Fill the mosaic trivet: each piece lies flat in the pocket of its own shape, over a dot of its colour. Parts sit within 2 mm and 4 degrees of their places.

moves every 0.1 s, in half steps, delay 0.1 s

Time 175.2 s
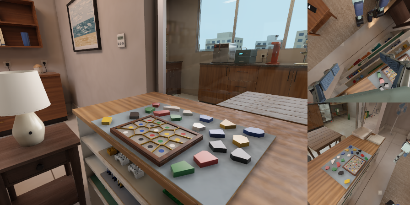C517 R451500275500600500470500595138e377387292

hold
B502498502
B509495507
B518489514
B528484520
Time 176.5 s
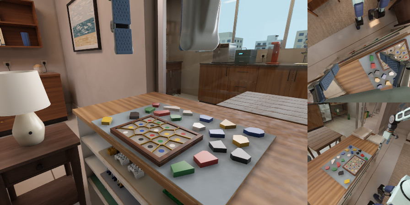C517 R503500294500600500449500586138e423387294

B554469540
B550472537
B543475533
B536479527
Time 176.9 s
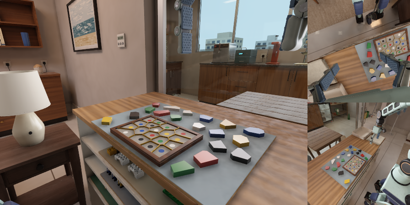C517 R531501310499600500438500579138e455387301

B529483522
B521488516
B512493509
hold
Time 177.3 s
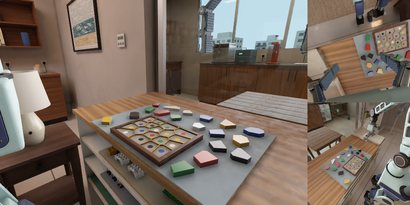C517 R541501318499600500435500576138e464387304

hold
hold
hold
hold
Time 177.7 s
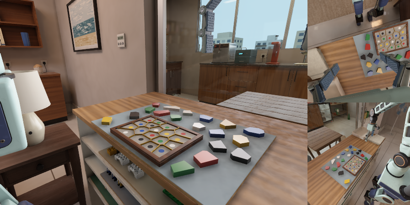C517 R540500318500600500435500576138e465387304

hold
R487504512
R474510528
R455516545
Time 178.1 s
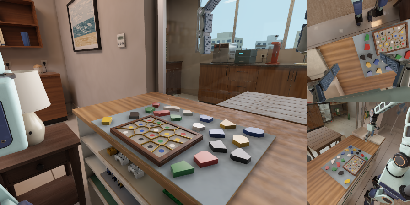C517 R539501319500600500435500576138e465387304

R442520558
R436522566
R434522567
R433522566
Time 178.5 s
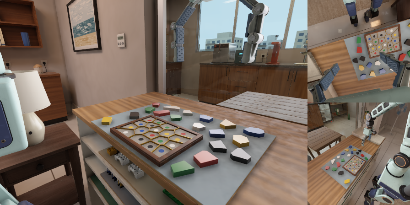C517 R526506332500600499435500576138e460385307

R432522567
R432522567
R433522569
R434522567
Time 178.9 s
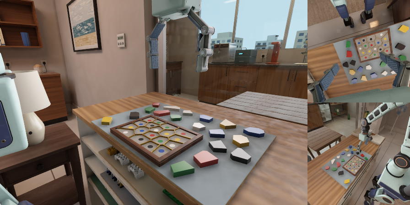C517 R510511349500600499435501576138e455384311

R432524567
R437522565
R443520556
R461514540
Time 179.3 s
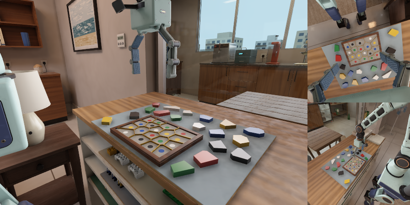C517 R498515362500600499435501576138e454385315

R477508525
R491502511
hold
hold
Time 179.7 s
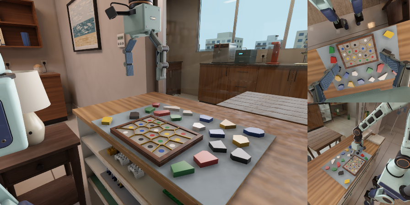C517 R494517367500600499435500576138e454385318

hold
hold
R513510496500494500460
R530520491500486500460
